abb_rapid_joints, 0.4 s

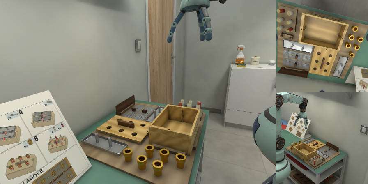R joints -27 -8 112 -2 71 -62, 309 152 412, 0 0 -100, 0 100 0, 142, tips 0 -82 147, 71 41 147, -71 41 147. Torso joints 314. Base. Camera 42 701 399, 68 -66 -30, -71 -71 -5
MoveAbsJ [-27.2,-7.7,112.3,-2.3,71.2,-62.1], vmax, fine, tool0;
g_MoveTo 142.1;
Set_thumb [0.0,-81.8,146.7];
Set_index [70.7,40.8,146.7];
Set_middle [-70.7,40.8,146.7];
Set_torso [314.3];
Set_base [0.0,0.0,0.0];

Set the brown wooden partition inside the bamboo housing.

MoveAbsJ [-25.9,-5.3,111.2,-2.4,69.5,-60.3], vmax, fine, tool0;
g_MoveTo 124.3;
Set_thumb [0.0,-69.5,146.8];
Set_index [60.1,34.4,146.8];
Set_middle [-60.1,34.4,146.9];
